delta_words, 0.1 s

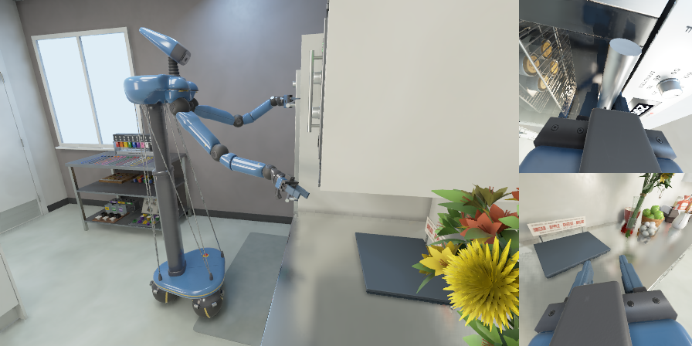R 173 434 1044, 59 23 -78, -73 -26 -63, 50. L 291 80 1956, 81 0 -59, 0 -100 0, 27. Base. Camera 663, -1 30 95, 100 2 0

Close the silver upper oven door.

R down 1 near 2 tipaway 0 L near 4 tipaway 0 close 17 B500500500
